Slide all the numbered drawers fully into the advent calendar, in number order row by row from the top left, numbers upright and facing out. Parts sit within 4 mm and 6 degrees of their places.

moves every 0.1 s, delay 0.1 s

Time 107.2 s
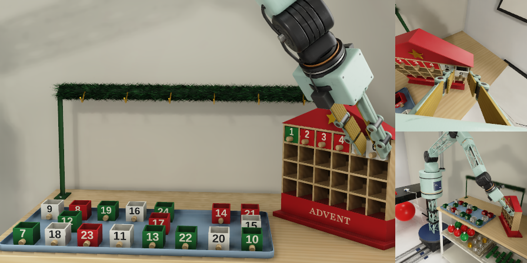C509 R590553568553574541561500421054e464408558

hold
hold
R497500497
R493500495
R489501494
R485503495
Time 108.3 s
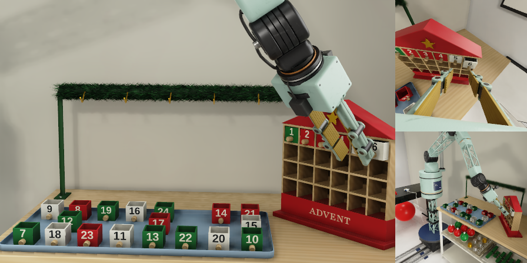C509 R579558570554574541561500421054e462404557

R504501507
R508499507
R508499507
R506500505
R504500503
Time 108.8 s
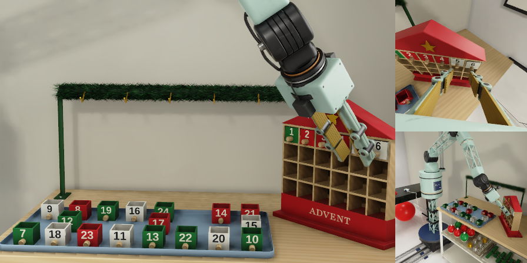C509 R582558573553574541561500421054e463406560

hold
hold
hold
R495499496
R488498491
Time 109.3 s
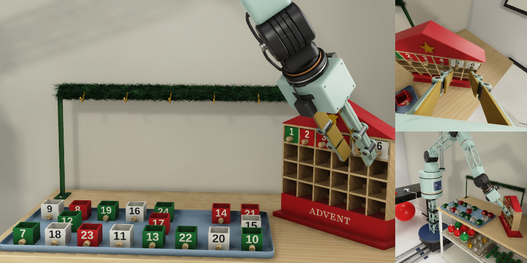C509 R582558573553574541561500421054e463405559

R477497485
R468498483500499500500
R458501485500498500500
R451504487501497501500
R447506491501495501500
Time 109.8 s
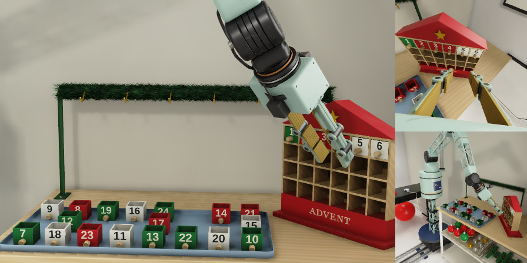C509 R563558565554574541562499422054e456397552

R446508494500493502500
R446508497500491502500
R446509498501490502500
R445510497501489502500
R445510497501489502500
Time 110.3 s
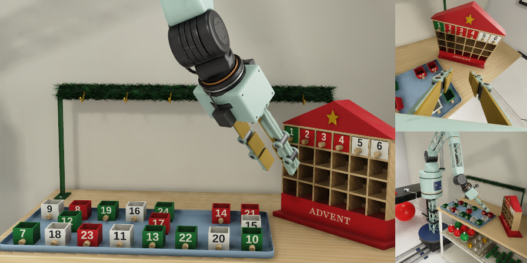C509 R533562563548574547572498431054e449392542

R445509498501489503500
R445509498501489503500
R446509497501489502500
R446509497501489502500
R445510497501489502500
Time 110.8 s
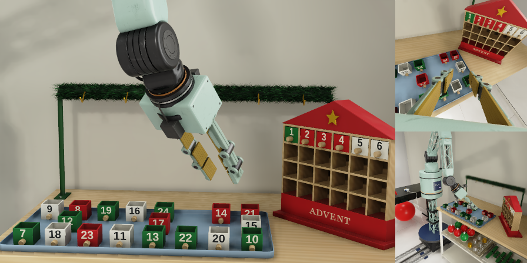C509 R504567562539574555583498444054e443390531

R445510498501489502500
R445509497501489502500
R446509497500489503500
R446509497500488503500
R446509497501489502500
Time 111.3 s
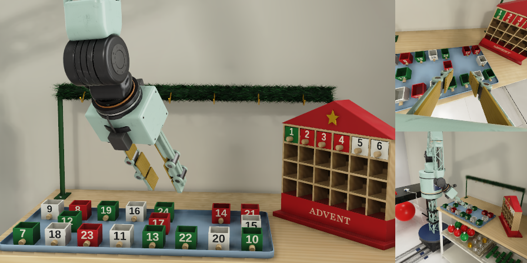C509 R475571561529574561591498459054e436392519

R445510497501489502500
R445510497500489502500
R445510497500489503500
R444509497500489503500
R446509497500489503500
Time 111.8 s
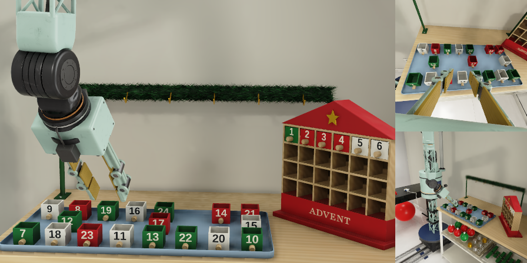C509 R445576559518574565597498475054e428396506

R446510497500489503500
R445511497500490502500
R446511497500492502500
R449512499499494503500
R455513500499495503500
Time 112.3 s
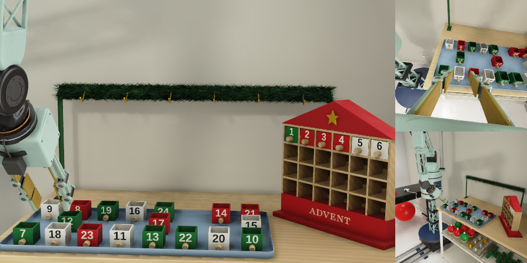C509 R416582558509574567599498488054e418402491

R464515501
R473515502500497502500
R484514504
R493511504499498502500
R498506502
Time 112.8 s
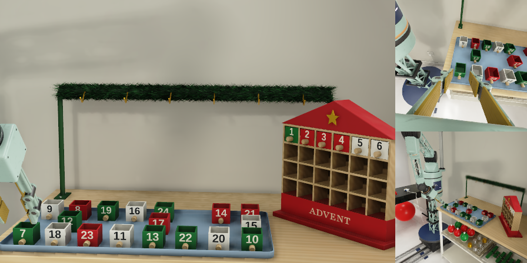C509 R404589560507574567600499491054e415411483

hold
hold
hold
R500502501
R500504503
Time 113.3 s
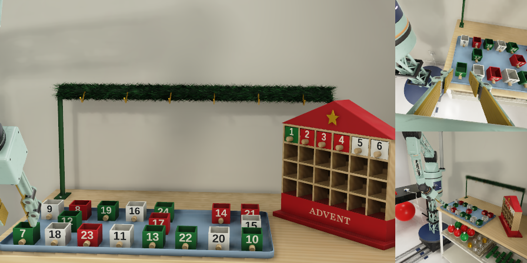C509 R404589560505574567600500492054e416411483

R501506505
R501508506
R500512506
R500514506
R500513505
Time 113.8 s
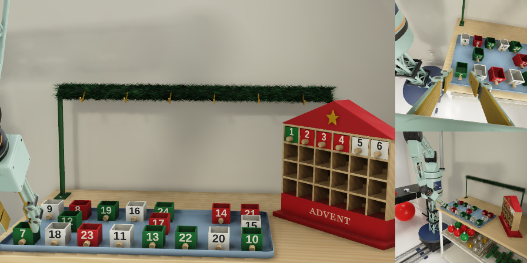C509 R404595563505574567600500492054e420418483

R501511504
R501507502
R500504501
hold
hold
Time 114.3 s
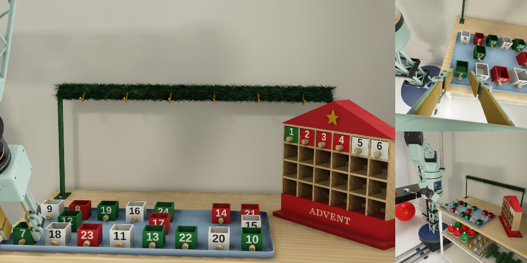C509 R404598565505574567600500492054e421422483

hold
R500500500500500500460
R500500500500500500460
R500500500500500500460
R500500500500500500460
R500500500500500500490
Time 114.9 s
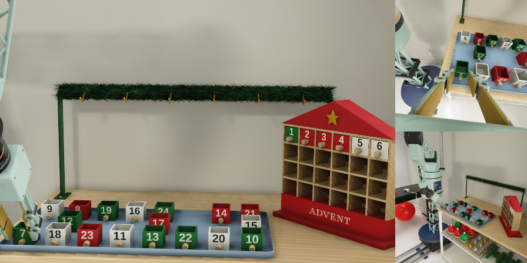C509 R404598565505574567600500492043e421422483

R500500500500500500490
R500500500500500500490
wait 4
R500493499
R500484497
R500473495
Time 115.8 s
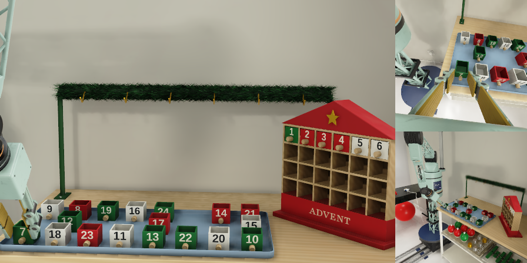C509 R404595564506575566600500492043e420418483

R502466494
R510465497
R522468502501501500500
R536475509502503500500
R546481515502505500500
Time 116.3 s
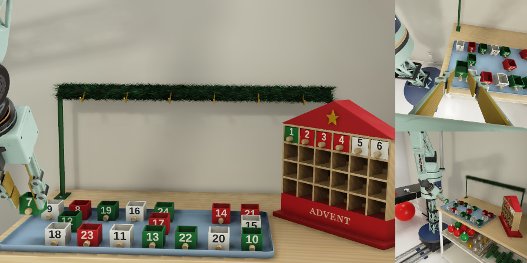C509 R413578564506575566599501490043e420397495

R552487518503508499500
R553492519503511497500
R553493519503512496500
R554494519503513496500
R553494519503513497500
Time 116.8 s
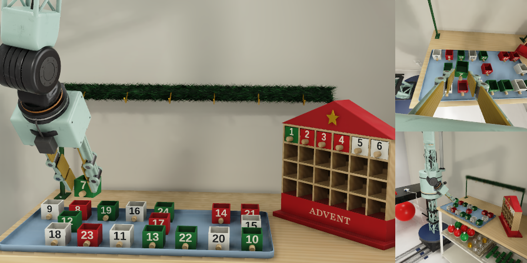C509 R441573573517573566596501474043e433393513

R553494519503514496500
R553494519502514496500
R553494519502513497500
R554494519502513497500
R554494519502513497500
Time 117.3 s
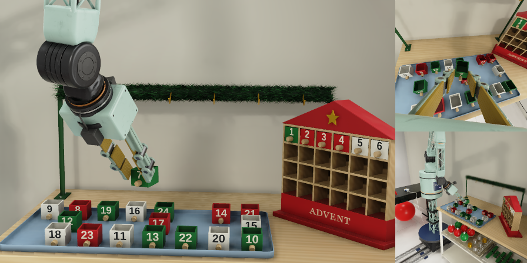C509 R470569583533571562588500453043e443391530

R553494520502513497500
R553494520502513497500
R553494519502513497500
R554493519502513497500
R553494520501513497500
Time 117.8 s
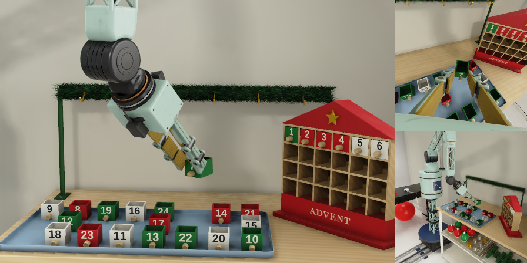C509 R499566593547568556576501436043e451390548

R553494520501513497500
R553494521501512497500
R553495521501510497500
R549497522500508498500
R544498521500506498500
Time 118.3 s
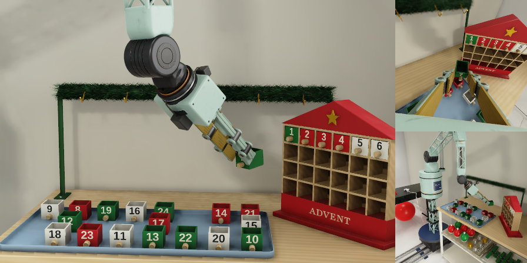C509 R527563603557566549564501423043e458391567

R536499519500504498500
R528501517
R519502513
R512502510
hold
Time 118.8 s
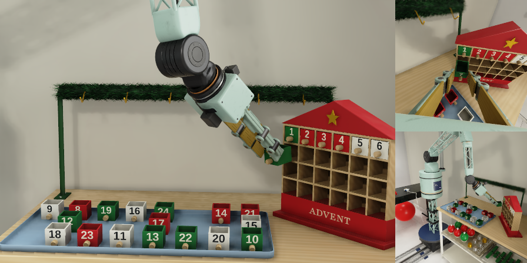C509 R541564611559566547562500421043e461394576

hold
hold
R503501503
R506501505
R507500505
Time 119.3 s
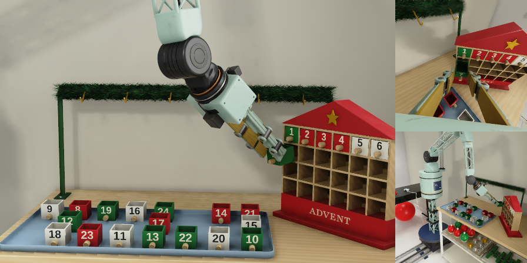C509 R542564612559565547562500421043e461395577

R506499504
R505499504499501501500
R504499504498501502500
R506498505497500504500
R509497507496500505500
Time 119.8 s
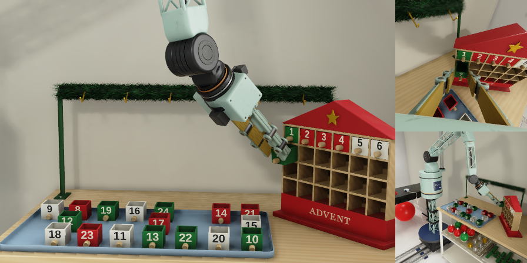C509 R545563614558568545561500421043e461393581

R511497509495500505500
R511498510496500504500
R510499508497501502500
R508499505498501501500
R504500503
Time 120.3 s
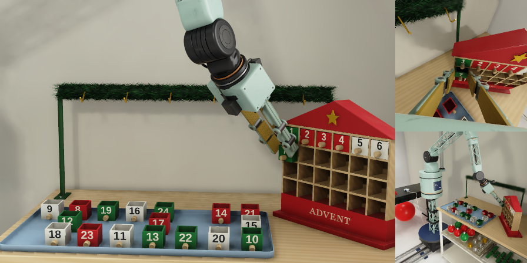C509 R550562618553574541561500421043e460390588

R502500502500500500500
R500500500
hold
R500500500500500500511
R500500500
hold
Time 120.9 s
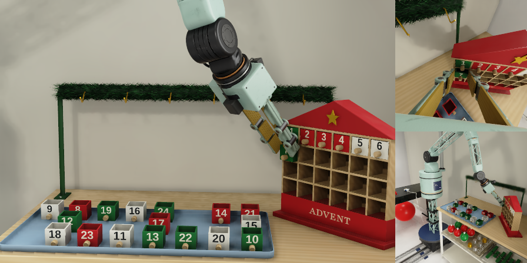C509 R551562619553574541561500421049e460390588

hold
hold
hold
R497500497
R493500495
R489501494
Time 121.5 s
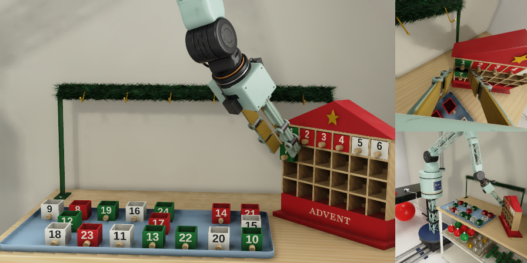C509 R549562618553574541561500421054e460390587

R485503495
R482510500
R481517506
R485518510
R491512511
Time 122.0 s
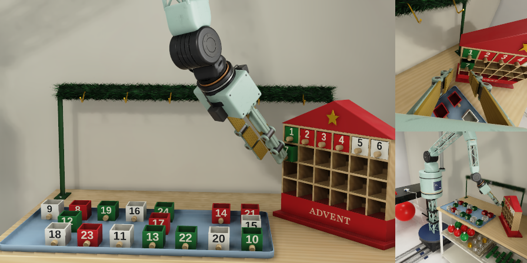C509 R541568619554574541561500421054e461392587

R498505509
R505502507
R507500506
R507499506
R506499505
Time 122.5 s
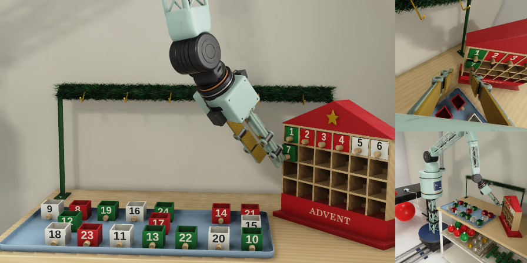C509 R542569623553574541561500421054e462394591

R504500503
hold
hold
R495499496
R488498491
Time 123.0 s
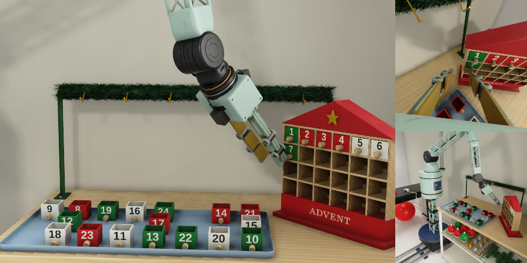C509 R542569623553574541561500421054e462394591

R478497486
R469499483500498500500
R460501483500496500500
R452503484501494501500
R448505488501490501500
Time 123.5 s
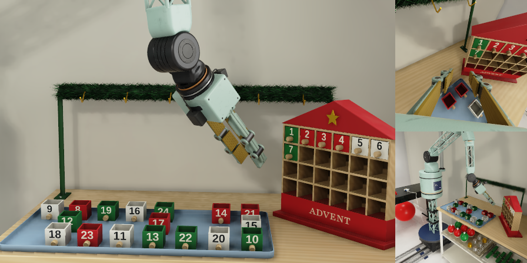C509 R524569615552574543564499423054e459390582

R447507491501487501500
R446508493501486501500
R446508494501485502500
R446508494501484502500
R446509494501484502500
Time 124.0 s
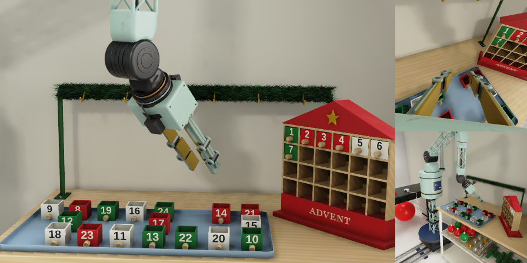C509 R495572611541574553581498441054e458392567

R446509494501484502500
R446509494501484502500
R445509494500485502500
R445509493500485502500
R445508494501484502500
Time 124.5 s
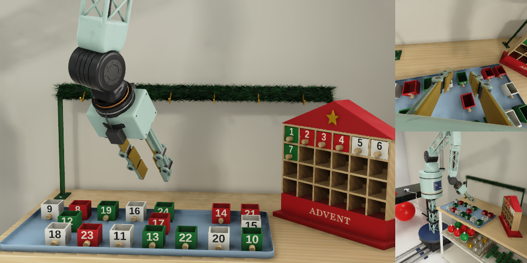C509 R466577608526574562593498463054e456397552

R446509493501484503500
R446510494500485503500
R446510495500486502500
R450512495500488502500
R455513497500491502500
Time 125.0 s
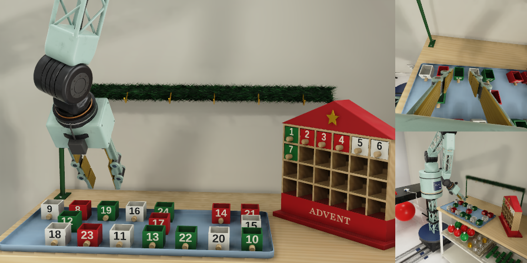C509 R437582606511574566599498486054e454405537

R464514500500494502500
R472515501
R484514502499498502500
R492511503
R498506503
